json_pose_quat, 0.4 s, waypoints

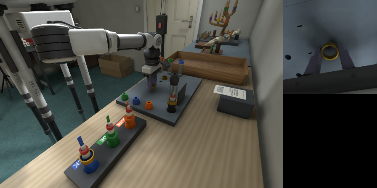R 637 196 48, 0 0 -100, 3 -100 0, 36. Camera 947 -325 387, -50 68 -54, 82 57 -4
{"arm": {"position": [0.637, 0.196, 0.048], "rotation": [0.001, -1.000, -0.017, -0.001], "gripper": 0.036}}

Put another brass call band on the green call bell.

{"arm": {"position": [0.662, 0.059, 0.128], "rotation": [0.001, -1.000, -0.016, 0.000], "gripper": 0.030}}
